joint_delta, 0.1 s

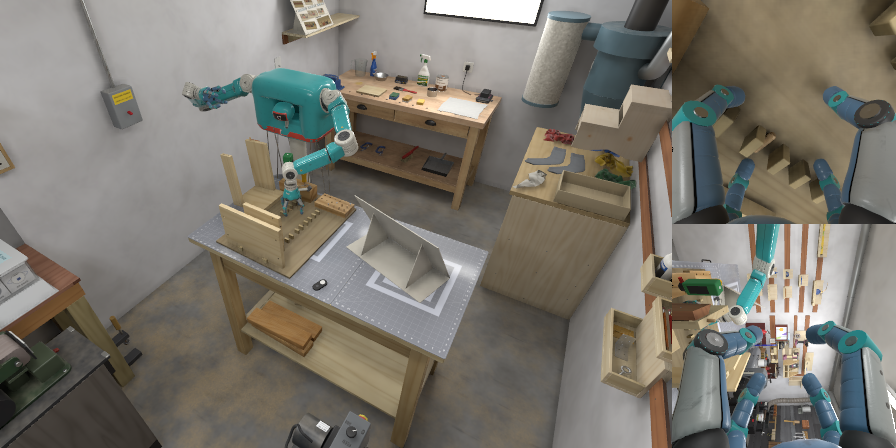R joints 25 61 -1 121 143 -56 -3, 351 -192 1409, 0 100 0, 71 0 71, 56, tips 0 -34 123, 35 0 123, 0 35 123, -35 0 123. L joints 61 55 -78 90 78 -70 -42, 470 289 991, 0 0 -100, 2 100 0, 92, tips 0 53 123, 53 0 123, 0 -53 123, -53 0 123. Torso joints 651. Base. Camera 1657 1228 2123, -67 -39 -63, -50 86 0

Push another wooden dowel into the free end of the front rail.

R500500500500500500500499t500501500i500500500m500499500r500500500 L498499500499499503499501t500500500i500500500m500500500r500500501 B500500500
